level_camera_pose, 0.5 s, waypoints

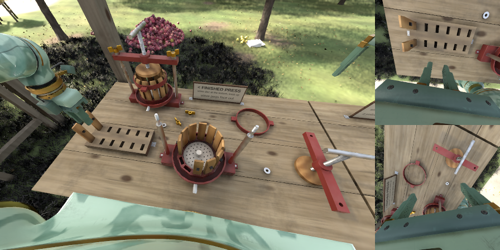R 441 196 270, -1 100 0, 43 0 -90, 110. L -351 340 268, 1 100 -1, 97 -2 -25, 26. Base. Head 9 54. Camera 1369, 0 81 59, 100 0 0
R610549318499600500543500410110 L412585317501600499597498475026 B500500500 E500500

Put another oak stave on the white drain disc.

R610549318499600499543500410110 L387596325500600500599500484026 E499500
